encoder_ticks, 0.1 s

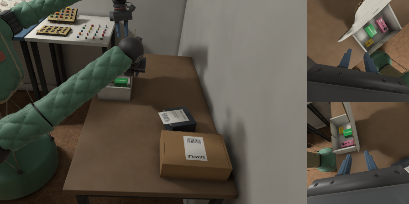R joints 87 53 -66 95 118 -84 -42, 803 -237 214, -1 63 -78, 100 -2 -3, 37. L joints 112 43 -92 106 109 -84 11, 741 116 241, 11 -22 -97, -80 -60 4, 37. Torso joints 457. Base. Camera 831 -1078 704, 8 79 -60, 100 -3 9
3036,2647,1295,3132,3390,1094,1568,37,3326,2542,1002,3255,3283,1093,2173,37,457,0,0,2048

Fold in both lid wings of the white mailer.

3035,2647,1294,3131,3390,1094,1567,37,3286,2536,1035,3173,3321,1061,1865,37,458,0,0,2048
